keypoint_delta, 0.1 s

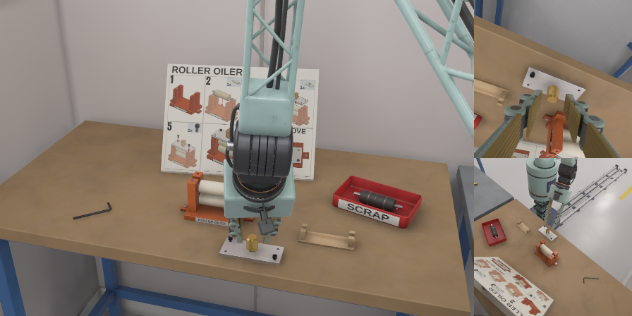R 35 642 909, -1 84 55, -100 1 -3, 42. Camera 721, 0 46 89, 100 0 0

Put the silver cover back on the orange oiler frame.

R500503504501501498501500499
